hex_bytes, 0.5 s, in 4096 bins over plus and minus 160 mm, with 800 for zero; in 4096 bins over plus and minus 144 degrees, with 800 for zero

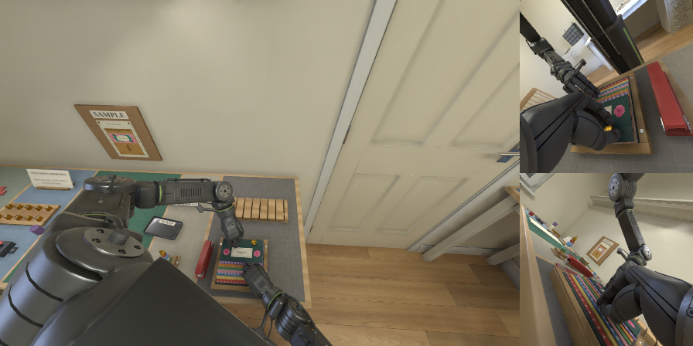R -52 700 214, -43 76 48, -51 -65 57, 0, tips 8 35 102, 17 38 104, 3 42 107, -10 51 101, -23 40 92. L -103 690 323, 0 100 0, -43 0 90, 9, tips 19 -29 104, 20 -50 105, 5 -51 106, -8 -34 53, -18 -34 47. Base. Head 33 46. Camera 739, 0 72 69, 100 0 0

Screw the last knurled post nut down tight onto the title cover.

800800800800800800FFF8008008008008008008008008008008008008008008008037FC8078017FD7AAFFF80F80D80C8008008008027F47FA80180180C800800800800800800800800
